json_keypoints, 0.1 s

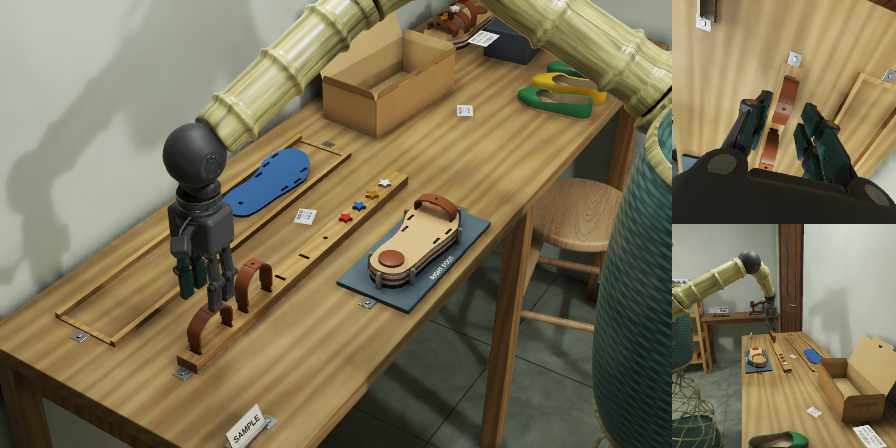R 735 192 120, 0 0 -100, 99 -13 0, 41. Base. Camera 41 1175 1080, 36 -73 -58, -90 -44 0
{"arm": {"points": [735.5, 191.6, 240.1, 704.8, 195.7, 120.2, 765.4, 187.9, 120.0]}, "base": [0.0, 0.0, 0.000]}

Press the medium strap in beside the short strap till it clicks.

{"arm": {"points": [734.8, 191.6, 238.8, 704.5, 196.0, 118.9, 765.1, 188.1, 118.8]}}
